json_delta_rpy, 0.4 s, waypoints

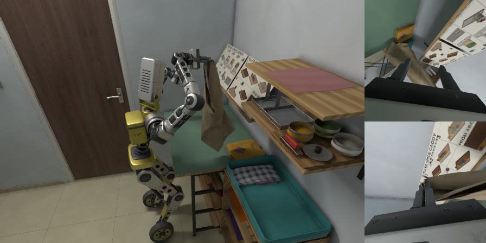R 430 -45 1463, 98 11 -17, -11 -44 -89, 4. L 402 300 1200, 61 -73 -31, 56 12 82, 71. Base. Camera -101 -1217 1826, 24 81 -53, 95 -31 -5

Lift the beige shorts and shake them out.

{"right": {"position": {"x": -0.4, "y": 0.3, "z": 0.6}, "rotation": {"roll": 0.0, "pitch": -0.2, "yaw": 0.0}, "grip": 0.05}, "left": {"position": {"x": -11.8, "y": 2.7, "z": -14.6}, "rotation": {"roll": 5.5, "pitch": -10.3, "yaw": -2.4}, "grip": 0.70}, "base": {"forward": -0.1, "left": 0.0, "turn_left": 0.0}}
